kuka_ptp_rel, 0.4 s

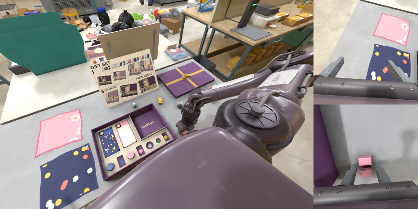R joints 79 95 -126 124 -48 -23 -59, 230 -374 25, 0 0 -100, -21 -98 0, 46. L joints 1 -1 27 134 66 -107 -87, 411 401 237, 64 0 -77, 0 -100 0, 110. Torso joints 815. Base. Head -41 53. Camera 109 -50 698, 45 -39 -80, -66 -75 0

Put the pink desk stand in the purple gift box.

R: PTP_REL {A1 -0.84, A2 -1.59, A3 -0.69, A4 -1.44, A5 1.66, A6 0.33, A7 -0.09}
R: GRIP(39.7)
